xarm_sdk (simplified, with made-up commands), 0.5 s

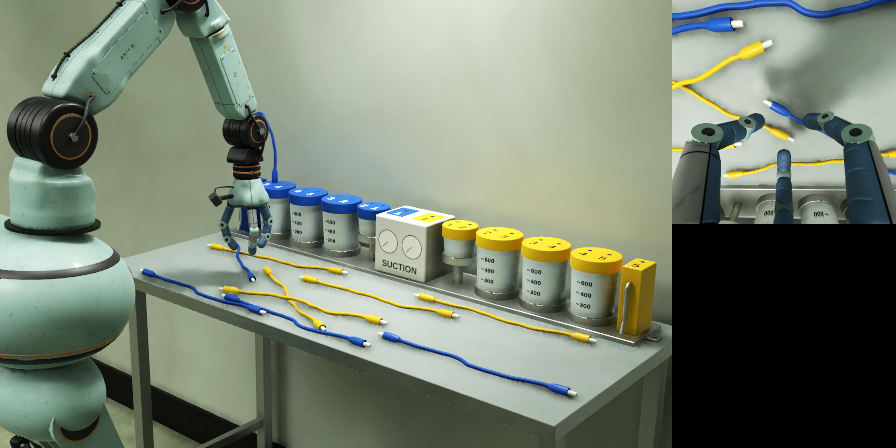R 442 -15 79, -2 -4 -100, 54 84 -4, 51, tips 0 -33 146, 29 17 147, -29 17 147. Base. Camera -908 -1455 676, 72 64 -27, 66 -75 0
arm.set_servo_cartesian([441.9, -14.7, 78.9, -177.5, 0.2, 147.3])
arm.set_gripper_position(304)
arm.move_thumb(0.0, -33.5, 146.4)
arm.move_index(29.1, 16.7, 146.7)
arm.move_middle(-28.7, 16.6, 146.8)
base.move(0.0, 0.0, 0.0)

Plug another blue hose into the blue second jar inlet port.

arm.set_servo_cartesian([442.5, -14.9, 78.7, -177.5, 0.1, 147.3])
arm.set_gripper_position(192)
arm.move_thumb(0.0, -33.9, 146.3)
arm.move_index(16.1, 9.7, 146.7)
arm.move_middle(-16.7, 9.6, 146.8)
